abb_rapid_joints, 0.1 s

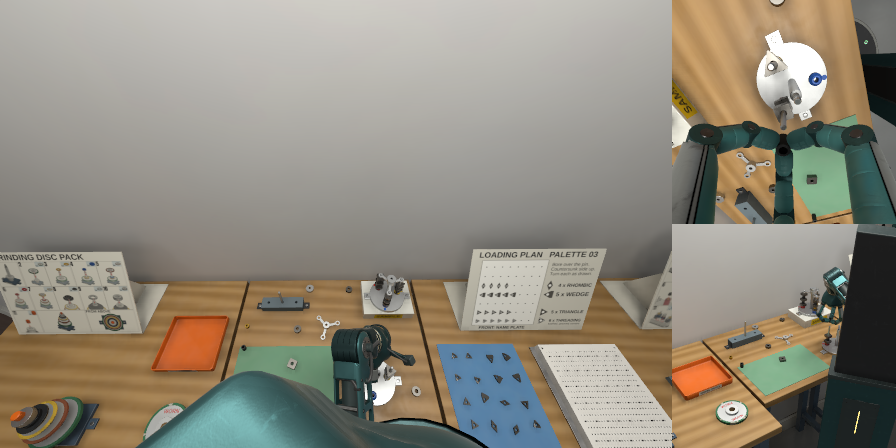R joints -52 -12 127 -32 -90 -132, 283 165 973, 0 0 -100, -100 6 0, 9, tips 0 -14 135, 11 6 136, -10 6 135. Torso joints 833. Base. Head 50 46. Camera 83 62 1729, 45 53 -72, 76 -65 0
MoveAbsJ [-51.9,-12.0,126.8,-32.1,-89.6,-131.6], vmax, fine, tool0;
g_MoveTo 9.1;
Set_thumb [0.0,-14.1,135.1];
Set_index [10.8,6.2,135.5];
Set_middle [-10.3,6.0,135.4];
Set_torso [833.0];
Set_base [0.0,0.0,0.0];
Set_head [49.8,46.0];

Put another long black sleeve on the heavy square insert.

MoveAbsJ [-51.8,-12.2,126.1,-31.9,-88.9,-131.2], vmax, fine, tool0;
g_MoveTo 0.0;
Set_thumb [0.0,-10.3,133.1];
Set_index [4.5,2.6,131.3];
Set_middle [-5.1,2.4,131.4];
Set_head [49.7,46.0];
